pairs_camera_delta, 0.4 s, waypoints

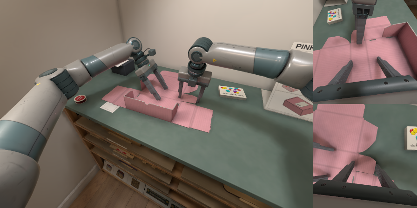R 165 -33 671, 4 59 81, 93 27 -24, 81. L 29 -63 701, 53 77 35, -40 59 -70, 95. Base. Head 12 40. Camera 424, 0 -76 -65

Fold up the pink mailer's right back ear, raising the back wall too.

R: position x=-1 y=-12 z=+0 rotation rx=-1.7 ry=+2.4 rz=+8.9 grip=-1 | L: position x=+1 y=+12 z=+9 rotation rx=-0.1 ry=-0.6 rz=+0.3 grip=+1 | base forward=+0 left=+0 turn_left=+0.0
